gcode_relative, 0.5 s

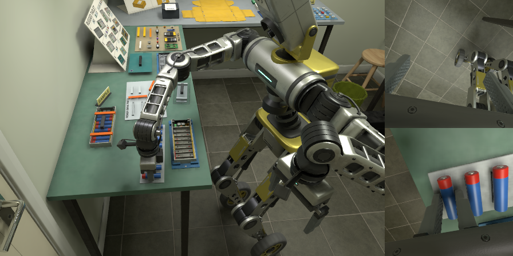R 530 27 844, 0 0 -100, -34 -94 0, 20. L 300 400 1059, 0 0 -100, 6 -100 0, 110. Base. Camera 658 625 1623, -31 -66 -68, -92 40 2

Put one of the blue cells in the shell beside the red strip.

T1 G91 G1 X-0.1 Y-1.0 Z12.7 A0.0 B0.0 C0.0 S0.0
